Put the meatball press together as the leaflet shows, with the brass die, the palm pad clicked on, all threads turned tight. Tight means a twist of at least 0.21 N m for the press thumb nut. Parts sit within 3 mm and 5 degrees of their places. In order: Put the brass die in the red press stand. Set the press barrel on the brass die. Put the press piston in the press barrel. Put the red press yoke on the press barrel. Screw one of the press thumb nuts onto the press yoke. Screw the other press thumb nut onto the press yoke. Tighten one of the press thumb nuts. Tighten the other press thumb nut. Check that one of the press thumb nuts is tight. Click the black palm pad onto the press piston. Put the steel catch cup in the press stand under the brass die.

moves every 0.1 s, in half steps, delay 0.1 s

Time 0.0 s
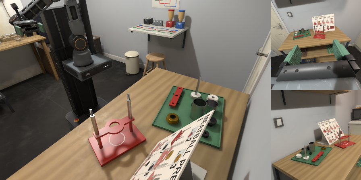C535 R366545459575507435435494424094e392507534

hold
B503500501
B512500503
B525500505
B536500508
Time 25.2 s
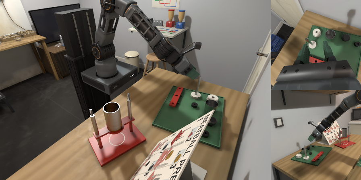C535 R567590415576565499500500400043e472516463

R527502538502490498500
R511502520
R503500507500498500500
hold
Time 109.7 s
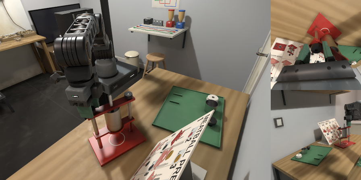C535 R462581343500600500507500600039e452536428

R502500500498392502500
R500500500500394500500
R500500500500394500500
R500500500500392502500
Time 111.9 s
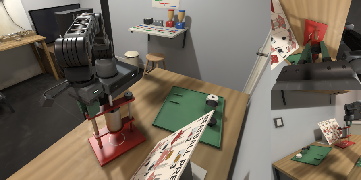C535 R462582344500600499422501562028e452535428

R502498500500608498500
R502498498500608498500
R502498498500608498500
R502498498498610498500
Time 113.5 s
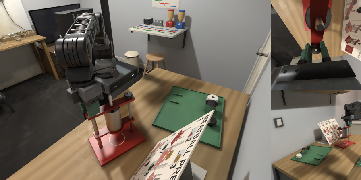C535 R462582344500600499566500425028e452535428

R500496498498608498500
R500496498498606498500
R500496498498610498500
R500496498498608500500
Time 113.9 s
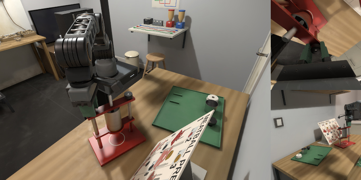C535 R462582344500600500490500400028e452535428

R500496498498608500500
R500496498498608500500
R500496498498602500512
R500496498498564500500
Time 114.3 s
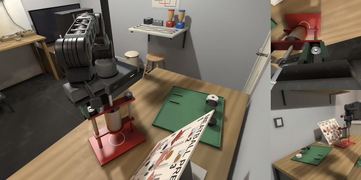C535 R462582344500600499420500440027e452535428

hold
hold
R500502500500492500500
R500502500500454500500
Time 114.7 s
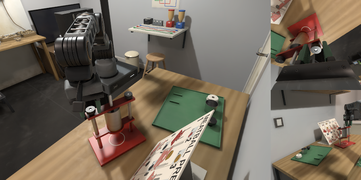C535 R462581343500600499407500464039e452535428

R500500500500414500500
R500498500500396502500
R500500500500392502500
R500500500500392500500
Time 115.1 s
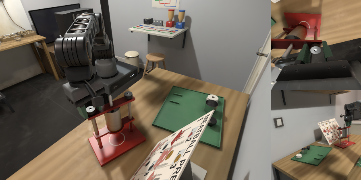C535 R462581343500600499439499421039e452535428

R500500500500392500500
R500500500500392502500
R500500500500392502500
R500500500500392500500
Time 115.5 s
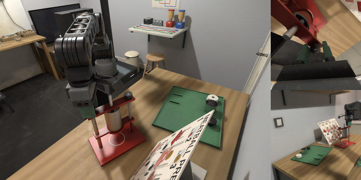C535 R462581343500600498518498402039e452535428

R500500502500394500500
R500500502500392502500
R500500500500392502500
R500500500500392502500
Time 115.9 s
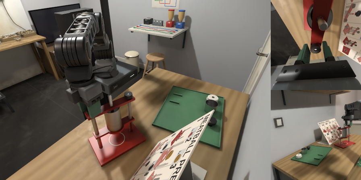C535 R462581344501600498584499446039e452535428

R500500500500394502500
R500498500500392502500
R500500500500392500500
R500500500500392500500
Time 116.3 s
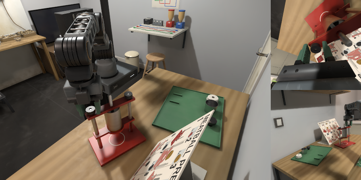C535 R462581344500600498597500525039e452535428

R500500500500392502500
R500500500500392502500
R500500500500390502500
R500500500500392502500
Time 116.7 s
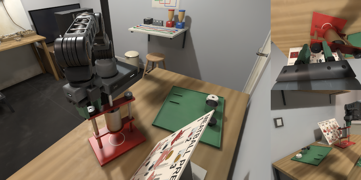C535 R462581344501600499547501588039e452535428

R500500500500392502500
R500500500500392502500
R500500500500392502500
R500500500500392500500
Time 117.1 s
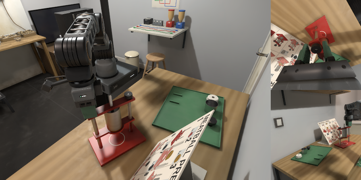C535 R462581343500600499466501594039e452535428

R500500500500392500500
R500500500500392502500
R500498500500400502500
R500500500500438500500
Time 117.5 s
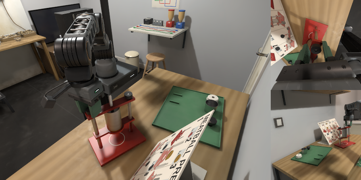C535 R462582343500600499408501539039e452535428

hold
R500502500500498500500
hold
R500500500500500500461
hold
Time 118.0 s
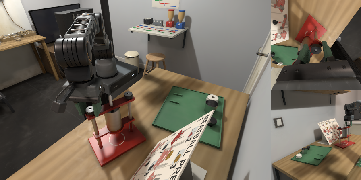C535 R462582343500600499401500512039e452535428

hold
hold
hold
hold
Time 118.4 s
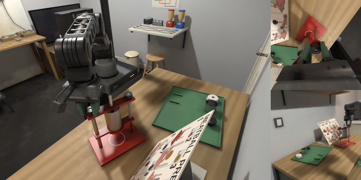C535 R462582343500600499401500512029e452535428

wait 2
R500500500500546500500
R500500500500592500500
R500500500500608500500
R502500500500606498500
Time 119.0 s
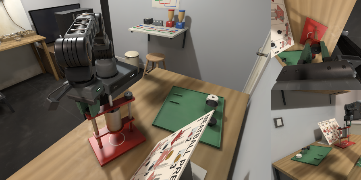C535 R462582344500600499411501545029e452535428

R502500500500608498500
R502500500498608498500
R502500498498610498500
R502500498498608498500
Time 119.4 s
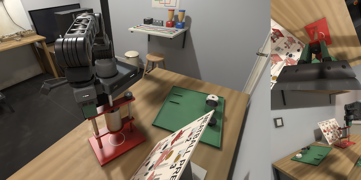C535 R462582344500600499472501596029e452535428

R502500498498608498500
R502500498498608498500
R503500496498608498500
R503498496498608498500
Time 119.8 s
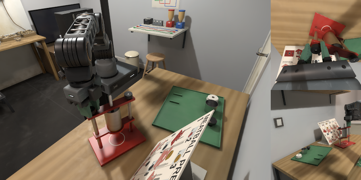C535 R462582344500600499553501585029e452535428

R501498496498608498500
R501498496498608498500
R501498496498608498500
R501498496498608498500
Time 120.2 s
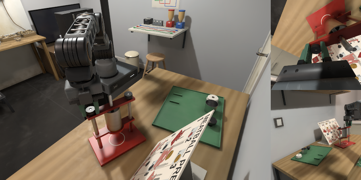C535 R462582344500600499598500519029e452535428

R501498496498608498500
R501498496498608498500
R501498496498608498500
R501498496498608498500
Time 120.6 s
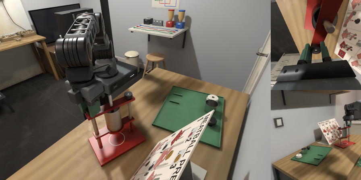C535 R462582344500600499581500441029e452535428

R499498496498608498500
R498498498498610498500
R498498498498608498500
R498498498498608500500
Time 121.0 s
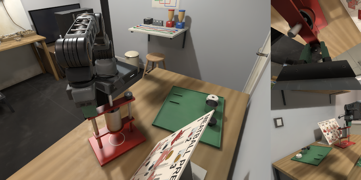C535 R462582344500600500511500401029e452535428

R498498498498608500500
R498498498498608500500
R498498500498608500500
R498498500498602500511
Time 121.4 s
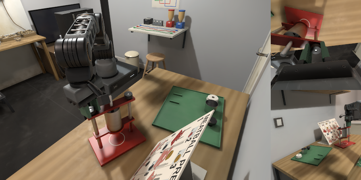C535 R462582344500600499434500425029e452535428

R500498500498564500500
hold
R500498500500502500500
hold
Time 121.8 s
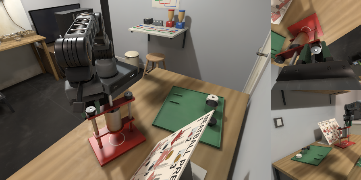C535 R462582344500600498407500464038e452535428

hold
R500500500500492500500
R500500500500454500500
R500500500500414502500
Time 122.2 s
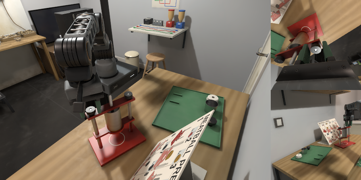C535 R462582344500600499407500462040e452535428

R500500500500396502500
R500500500500392500500
R500500500500392500500
R500500500500392500500
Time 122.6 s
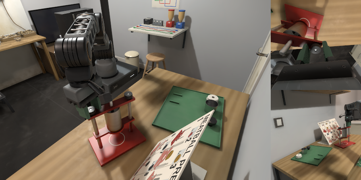C535 R462582343501600499457499410040e452535428

R500500500500392502500
R500500500500392502500
R500500500500392500500
R500500500500392500500
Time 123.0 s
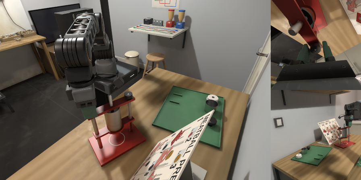C535 R462582343500600499537499407040e452535428

R500500500500392502500
R500500500500392502500
R500500500500392502500
R500500500500392500500
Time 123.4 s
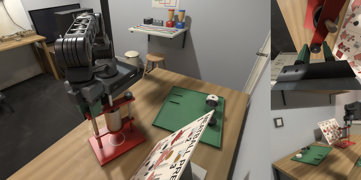C535 R462582343500600499594499465040e452535428

R500498500500392500500
R500500500500394502500
R500500500500392502500
R500500500500392502500
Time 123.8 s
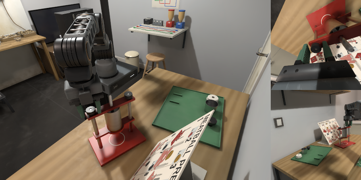C535 R462582343501600499590500544040e452535428

R500500500500392502500
R500500502500392502500
R500500500500392502500
R500498500500390500500
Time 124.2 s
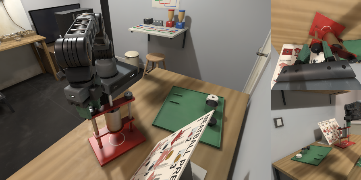C535 R462582344500600499528501596040e452535428

R500500500500392500500
R500500500500392502500
R500500500500392502500
R500500500500392502500
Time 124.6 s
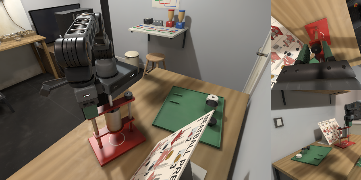C535 R462582343500600499448501585040e452535428

R500500500500394500500
R500500500500400500500
R500500500500438500500
R500502500500480500500
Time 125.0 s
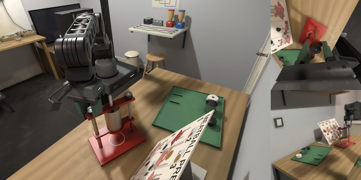C535 R462582343501600499402501521040e452535428

hold
hold
R500500500500500500461
hold
hold
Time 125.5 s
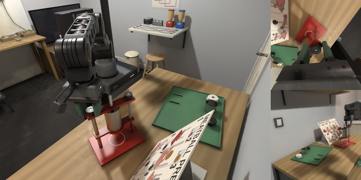C535 R462582343501600499401501512040e452535428

hold
hold
hold
hold
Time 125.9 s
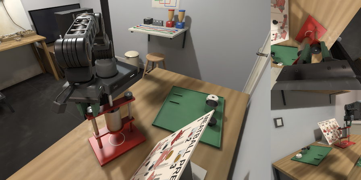C535 R462582343501600499401501512029e452535428

hold
R500500500500508500500
R500500500500542500500
R500500500500578500500
R500500500500596500500
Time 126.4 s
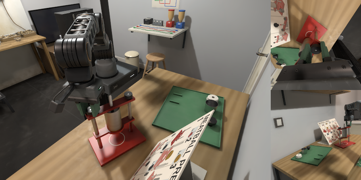C535 R462582343500600499403501526029e452535428

R502498500500598500500
R502498500500598498500
R502498500500592498500
R502498500500556498500
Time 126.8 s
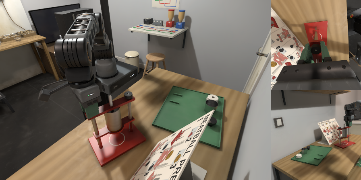C535 R462582344500600499446501584029e452535428

R502498498500520500500
hold
hold
R502498498498542500500
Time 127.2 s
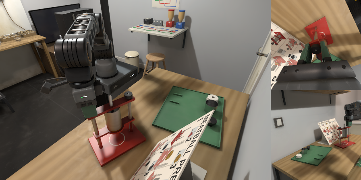C535 R462582344500600499470501595029e452535428

R502498498498586500500
R502498498498602498500
R502498498498596500500
R502498498498560500500
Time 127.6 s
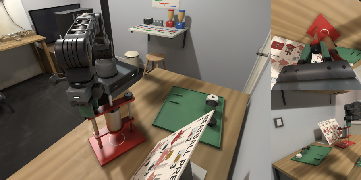C535 R462582344500600499520501598029e452535428

R503498496498522500500
hold
hold
R500500500500500500500
hold
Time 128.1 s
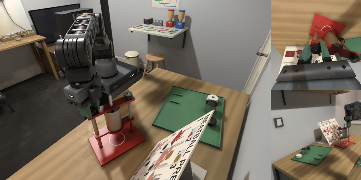C535 R462582344500600500545501589029e452535428

hold
hold
R502500500500500500514
hold
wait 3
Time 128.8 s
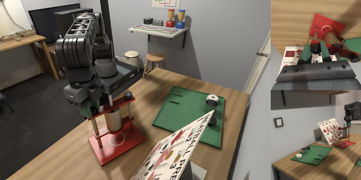C535 R462582344500600500545501589030e452535428

hold
R498500500
hold
hold
R500476498498500500500
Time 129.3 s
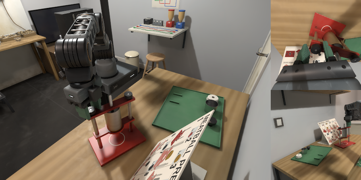C535 R462582344500600500545501589043e452535428

R502448498
R507426505
R516420512500498500500
R547444525500492500500
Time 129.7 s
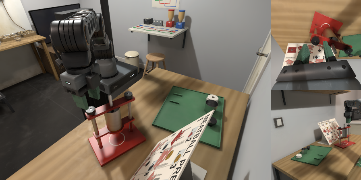C535 R463570344500600498545501589043e452535428

R580478536500486500500
R591502543500484500500
R588516549502484498500
R574532547502486498500
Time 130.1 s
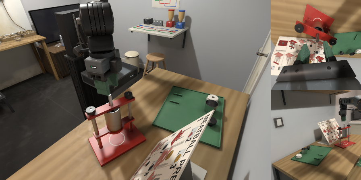C535 R479566353500600499536501593043e458530433

R561544543500488500500
R542542534500492500500
R525530524500494498500
R510516512
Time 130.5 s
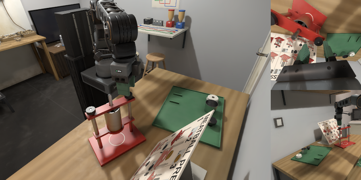C535 R491574362500600499528501596043e461524441

hold
R500500500
hold
R500502500
R498514502502500502500
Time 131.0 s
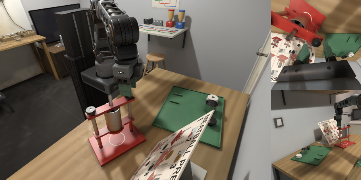C535 R492576363501600499527501596043e462523442

R495528503501500504500
R496530501
R498524502
R498514502
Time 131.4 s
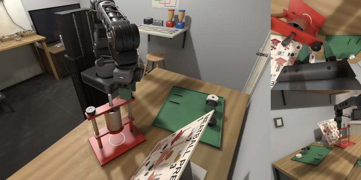C535 R491580363499600500527500596043e462524442

R500504500
hold
R500500500500500500460
R500500500500500500460
R500500500500500500460
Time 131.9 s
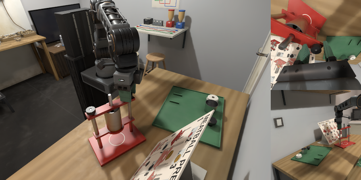C535 R491582363499600500527500596043e462524442

R500500500500500500460
hold
hold
hold
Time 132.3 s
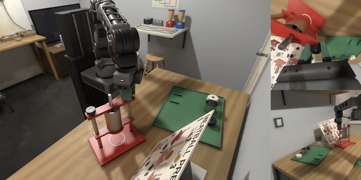C535 R491582363499600500527500596029e462524442

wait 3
R500500500500524500500
R500500498500542500500
R500500498500532500500
hold
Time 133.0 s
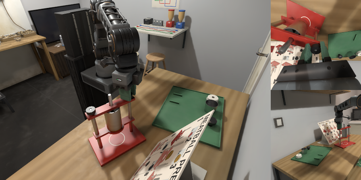C535 R491582363499600500545500590028e462524442

hold
R500500500498524500500
R500500500498548500500
R500500498498556500500
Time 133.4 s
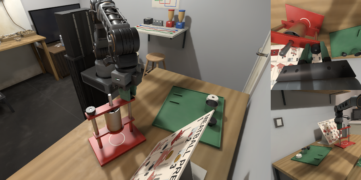C535 R491582363499600500557500582027e462524442

R500500498498554500500
R500500498498534502500
hold
hold
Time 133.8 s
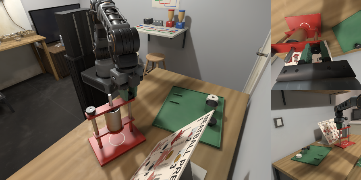C535 R491582363499600500579501562027e462524442

R498500498498502500515
hold
hold
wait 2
R500500500
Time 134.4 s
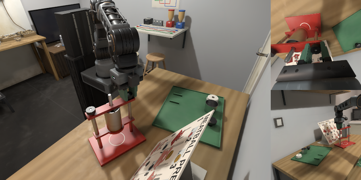C535 R491582363499600500579501561033e462524442

hold
hold
hold
hold
R502474500502500500500
